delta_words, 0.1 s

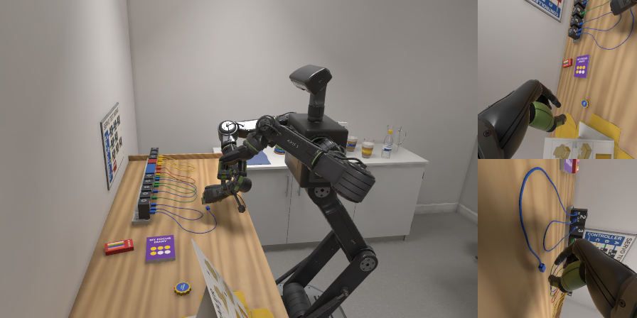R -114 734 1395, -27 64 72, -93 3 -37, 13, tips 15 27 125, 15 67 125, 7 44 74, -10 40 66, -21 39 59. L -16 457 969, -13 89 -43, 91 -7 -41, 8, tips 16 -30 125, 15 -62 126, 6 -43 74, -10 -40 66, -21 -39 59. Base. Camera 781, 1 35 94, 100 -3 0

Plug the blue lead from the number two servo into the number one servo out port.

R down 5 away 1 tipaway 0 open 1t500500500i499500500m500499499r500500500l500500499 L right 18 up 9 near 12 ccw 2 tipright 1 open 1t500500500i501500500m500500499r500500500l500500500
